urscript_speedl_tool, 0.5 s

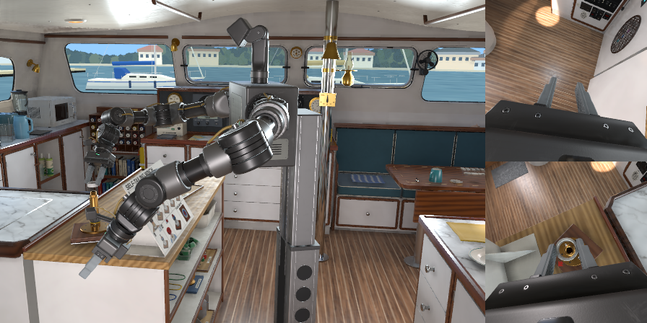R -585 480 1665, -18 82 -54, -95 0 31, 39. L -379 517 1007, -64 77 -1, -1 0 100, 37. Camera 707, 0 23 97, 100 -1 0

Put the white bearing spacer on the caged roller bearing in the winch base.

speedl(in_tool([-0.016, 0.001, 0.023, 0.00, 0.00, 0.00]), a=5) # right
rq_move(191) # right
speedl(in_tool([0.000, 0.000, 0.000, 0.00, 0.00, 0.00]), a=5) # left
rq_move(169) # left
